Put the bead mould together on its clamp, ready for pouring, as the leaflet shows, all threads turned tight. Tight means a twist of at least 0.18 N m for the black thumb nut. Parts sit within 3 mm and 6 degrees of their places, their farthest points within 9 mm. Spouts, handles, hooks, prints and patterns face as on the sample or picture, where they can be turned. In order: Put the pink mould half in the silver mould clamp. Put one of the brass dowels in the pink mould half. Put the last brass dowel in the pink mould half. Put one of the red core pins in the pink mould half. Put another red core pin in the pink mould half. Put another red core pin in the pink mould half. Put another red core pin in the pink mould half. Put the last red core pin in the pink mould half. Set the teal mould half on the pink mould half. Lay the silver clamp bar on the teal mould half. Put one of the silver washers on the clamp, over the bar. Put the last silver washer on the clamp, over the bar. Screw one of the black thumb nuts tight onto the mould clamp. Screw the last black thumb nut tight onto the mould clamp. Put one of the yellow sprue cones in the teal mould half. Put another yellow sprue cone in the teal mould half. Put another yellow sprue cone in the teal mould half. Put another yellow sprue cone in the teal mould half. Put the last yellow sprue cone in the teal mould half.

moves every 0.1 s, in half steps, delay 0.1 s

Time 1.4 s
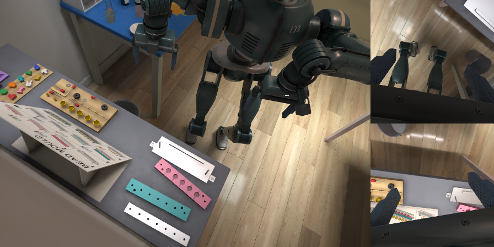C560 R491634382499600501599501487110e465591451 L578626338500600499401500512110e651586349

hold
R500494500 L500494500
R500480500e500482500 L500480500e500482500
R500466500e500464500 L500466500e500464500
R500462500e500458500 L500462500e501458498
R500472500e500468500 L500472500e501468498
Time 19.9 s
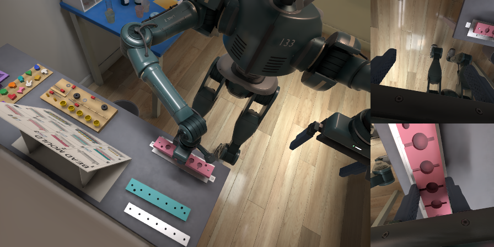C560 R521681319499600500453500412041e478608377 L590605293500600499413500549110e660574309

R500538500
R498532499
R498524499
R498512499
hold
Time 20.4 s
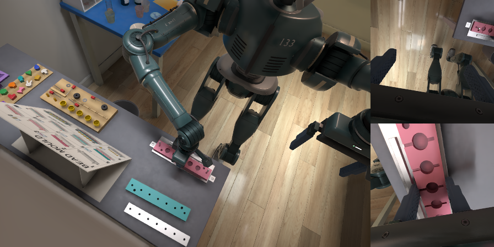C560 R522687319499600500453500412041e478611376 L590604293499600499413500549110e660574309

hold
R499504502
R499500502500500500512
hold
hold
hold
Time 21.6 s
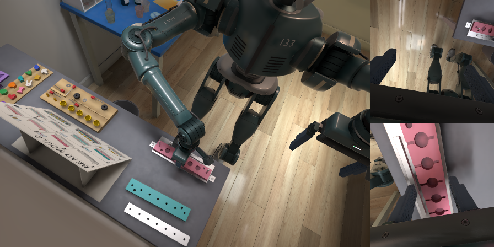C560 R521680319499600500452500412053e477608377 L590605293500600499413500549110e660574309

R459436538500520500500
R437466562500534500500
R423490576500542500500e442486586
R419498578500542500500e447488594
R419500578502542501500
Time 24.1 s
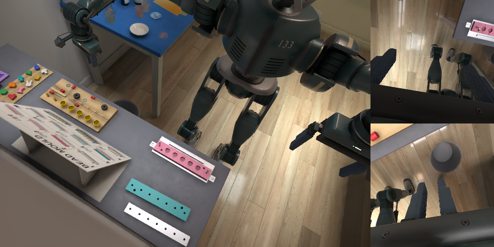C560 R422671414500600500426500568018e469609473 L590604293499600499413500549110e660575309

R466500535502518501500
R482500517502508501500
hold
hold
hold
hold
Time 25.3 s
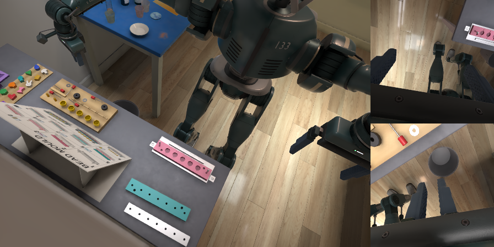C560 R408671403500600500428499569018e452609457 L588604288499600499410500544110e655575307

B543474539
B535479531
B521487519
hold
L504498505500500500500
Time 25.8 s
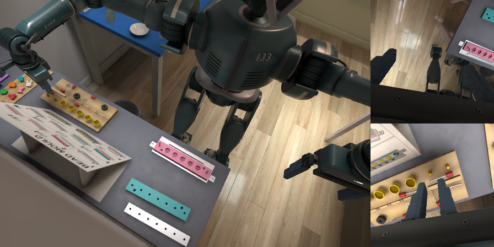C560 R391672372500600501421499561018e433609435 L583605277500600500406500534110e649575305

hold
hold
hold
hold
hold
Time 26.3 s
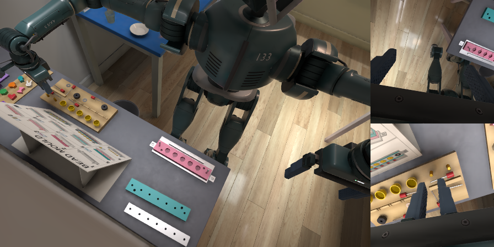C560 R392671374500600501421499561018e434609436 L584605278500600500406500534110e650575305

hold
R502510501
R504518500500502500500
R506522502
R504520500
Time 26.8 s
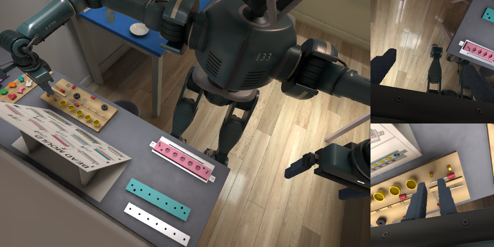C560 R393674374500600501421499562018e434609436 L584605278500600499406500534110e650575305

R502512501
hold
hold
R500512500
R500524500
R500538500
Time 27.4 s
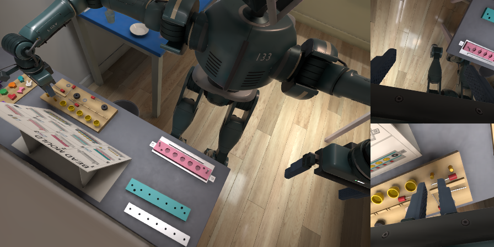C560 R393677374500600500421499562018e434609436 L584605278500600499406500534110e650575305

R500544500
R500540500
R500530500
hold
R500504500502502501500
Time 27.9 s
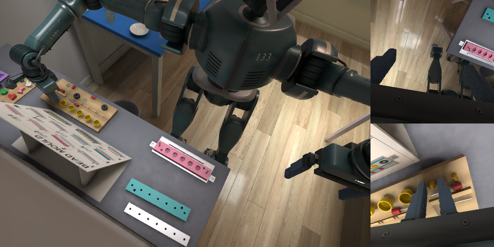C560 R393687374500600501421500562018e433609434 L584605278500600499406500534110e650575305

R500500500
R500500500500500500481
hold
hold
hold
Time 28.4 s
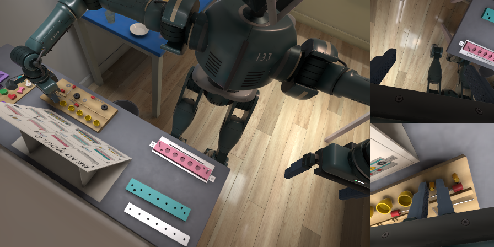C560 R393687374500600501422499562007e433609433 L584605278500600499406500534110e650575305

hold
hold
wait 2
R500484500
R500464500
R503436499
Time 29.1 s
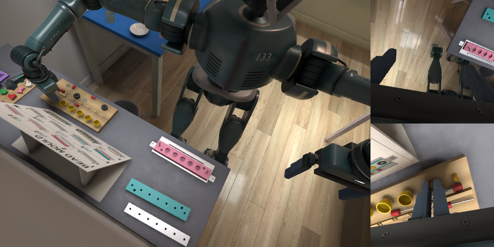C560 R393685374500600501422499562005e433609434 L584605278500600500406500534110e650575305

R509420497500498500500
R537430483500486500500
R567456469501474498500
R590482460501466498500
R597496456501464498500e499504494
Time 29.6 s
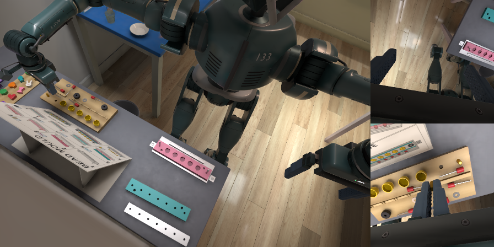C560 R403669369499600501415499552005e435609437 L584605278500600499406500534110e649575305

R600502455500464500500e496504488
R599502454500462500500e492500478
R599500454500462500500e488496474
R600500455501464498500
R600500455499464497500
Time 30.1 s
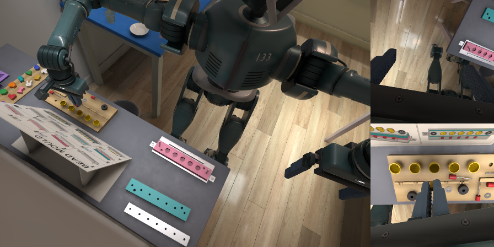C560 R429669358498600501402498521005e432609431 L584604278500600499406500534110e649575305

R599500454499462497500
R600500455500462500500
R600502455500464500500
R600500455500464500500e485488416 Le500498500
R600500455499462497500e491484406
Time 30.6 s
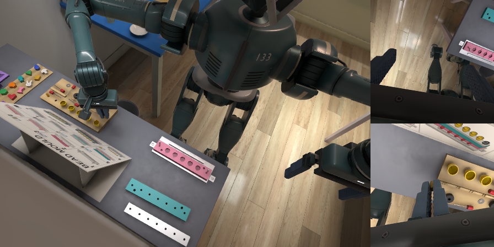C560 R455669347498600501401499488005e428607414 L584605278500600499406500534110e649575305

R599498454499462497500
R600500455500464500500
R600500455500464500500
R600500455500464500500
R600500455499464497500e534492384
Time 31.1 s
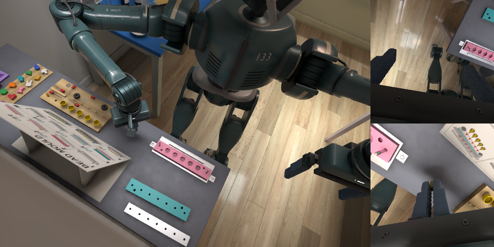C560 R481669335498600501411499455005e430605385 L584605278500600499406500534110e650575305

R597504456498464499500
R578522464498470499500
R556542476500478500500
R528546487
R509540494
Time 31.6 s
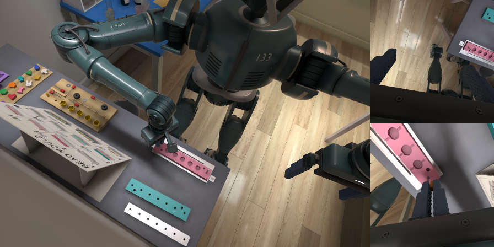C560 R501675327498600500425499434005e439607364 L584605278500600499406500534110e649575305

R500522500
R499508502
hold
hold
R500512500
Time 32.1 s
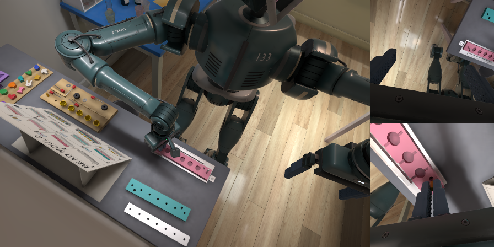C560 R501679326499600500425499434005e439609364 L584605278500600499406500534110e649575305

R502522501501500498500
R502524501
R500520500
R500522500
R500524500
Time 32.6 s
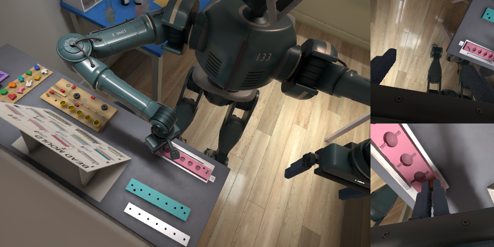C560 R502684326499600500425500434005e439612364 L584604278500600499406500534110e649575305

R499528502
R499528502
R499528502500500500500
hold
hold
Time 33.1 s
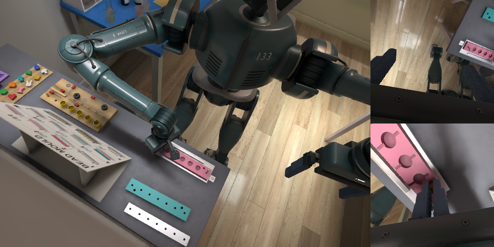C560 R502685326499600499425499434005e439612364 L584605279500600499406500534110e650575305

hold
R499520502
R499514502
R499506502
R499502502500500500512
R499500502
